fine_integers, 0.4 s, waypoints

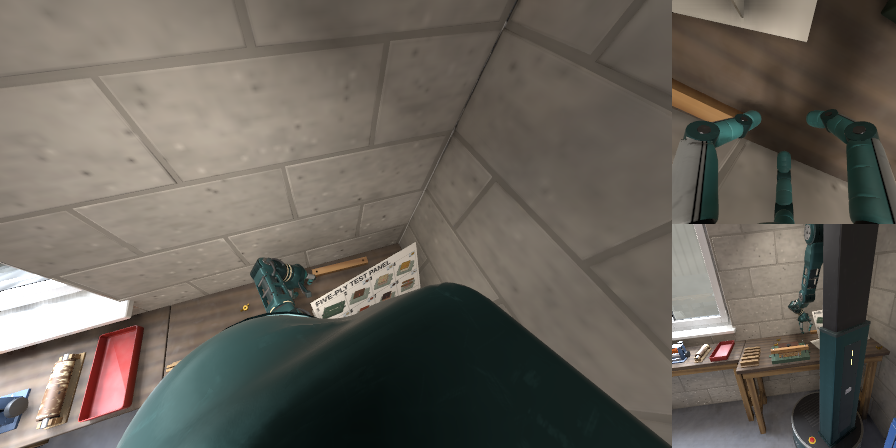R 408 -135 64, 1 -9 -100, 49 87 -7, 61, tips 0 -39 153, 34 19 153, -34 19 153. Base. Camera 83 -47 968, 41 -37 -83, -66 -75 0
40825,-13472,6413,7930,30050,-1307,6147,0,-3947,15257,3370,1946,15286,-3353,1936,15281,0,0,0

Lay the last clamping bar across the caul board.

41412,-18253,7413,-44,31383,-230,6142,0,-3954,15255,3391,1927,15280,-3375,1918,15275,-1,0,-5
